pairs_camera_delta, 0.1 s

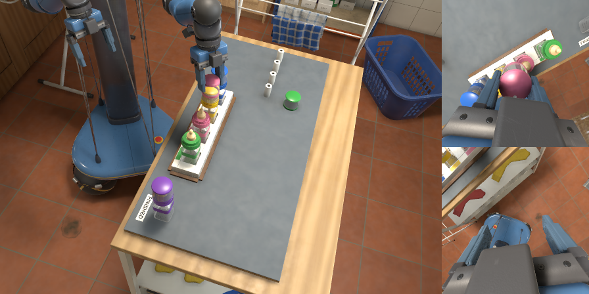R -371 -277 1229, 16 76 63, -71 53 -46, 94. L -30 -187 1202, 3 74 68, -85 38 -38, 51. Base. Camera 1950, 7 -60 -80

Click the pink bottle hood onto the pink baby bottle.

R: position x=+0 y=+1 z=+0 | L: position x=-20 y=+27 z=+3 rotation rx=+2.0 ry=+0.6 rz=+2.8 grip=-8 | base forward=+0 left=+0 turn_left=+0.0
